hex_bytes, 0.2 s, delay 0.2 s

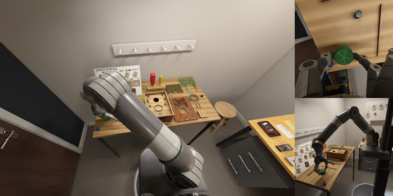R -339 744 420, 3 100 0, 99 -3 -11, 52, tips 0 -39 175, 30 126 156, 0 36 178, -30 126 155. Base. Head -5 50. Camera 823, 0 77 64, 100 0 0

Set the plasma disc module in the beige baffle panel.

8B6A88718800800800C1C800800800800800800800800800800800800800800800800800
